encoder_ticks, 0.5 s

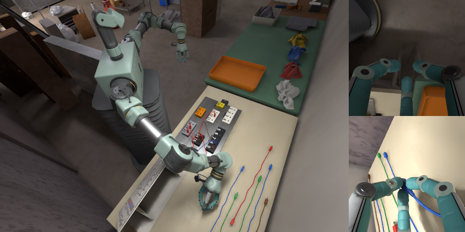R joints 77 54 -123 71 -157 120 112, 358 -638 62, -48 -71 -51, 29 42 -86, 10, tips 0 -16 147, 11 1 143, -12 0 144. L joints 100 78 -109 113 -119 95 91, 389 424 167, -1 -4 -100, 9 100 -4, 23, tips 0 20 147, 17 -10 146, -17 -10 146. Torso joints 439. Base. Camera 292 -728 947, -3 60 -80, 99 -9 -10
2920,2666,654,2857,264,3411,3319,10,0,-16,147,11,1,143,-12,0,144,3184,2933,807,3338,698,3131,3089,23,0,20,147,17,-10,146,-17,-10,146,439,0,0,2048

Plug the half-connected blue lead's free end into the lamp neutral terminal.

3141,2805,612,3249,171,3469,3260,0,0,-16,147,-4,-1,136,4,-1,136,3184,2932,807,3337,698,3131,3089,23,0,20,147,17,-10,146,-17,-10,146,439,0,0,2048
